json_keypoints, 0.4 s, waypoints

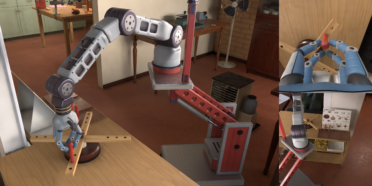R 699 568 903, 0 0 -100, 80 60 0, 18, tips 19 -17 146, 18 17 147, -18 10 147, -18 -8 147. Base. Camera 471 1413 1548, -6 -89 -45, -100 6 1
{"arm": {"points": [699.2, 568.4, 1023.0, 683.9, 557.0, 903.1, 714.5, 579.9, 903.0], "thumb": [18.6, -16.9, 146.4], "index": [18.4, 17.3, 146.5], "middle": [-18.4, 9.8, 147.3], "ring": [-18.4, -7.9, 147.2]}, "base": [0.0, 0.0, 0.000]}

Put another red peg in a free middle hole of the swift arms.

{"arm": {"points": [699.8, 567.0, 1027.0, 676.5, 549.6, 907.0, 723.0, 584.3, 907.0], "thumb": [18.6, -27.1, 146.4], "index": [18.4, 27.5, 146.5], "middle": [-18.4, 24.0, 146.7], "ring": [-18.4, -24.9, 147.0]}, "base": [-0.2, 0.1, 0.000]}
